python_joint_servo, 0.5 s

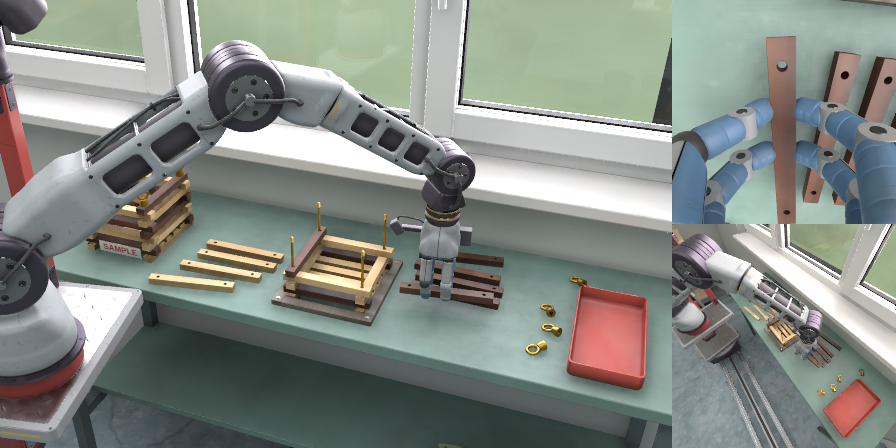R joints -27 54 71 0 55 -59, 938 315 766, 0 1 -100, 7 100 1, 12, tips 19 -14 146, 18 14 146, -18 14 145, -18 -14 145. Torso joints 296. Base. Camera 932 -828 1584, -13 85 -52, 99 16 0
arm.servo_j([-0.466, 0.936, 1.234, 0.005, 0.966, -1.035])
arm.gripper.move(0.012)
arm.move_thumb(0.019, -0.014, 0.146)
arm.move_index(0.018, 0.014, 0.146)
arm.move_middle(-0.018, 0.014, 0.145)
arm.move_ring(-0.018, -0.014, 0.145)
torso.move(0.296)
base.move(0.000, 0.000, 0.000)

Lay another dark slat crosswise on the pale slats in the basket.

arm.servo_j([-0.514, 0.754, 1.412, 0.010, 0.970, -1.763])
arm.gripper.move(0.000)
arm.move_thumb(0.019, 0.004, 0.137)
arm.move_index(0.018, -0.012, 0.132)
arm.move_middle(-0.018, -0.010, 0.133)
arm.move_ring(-0.018, 0.010, 0.133)
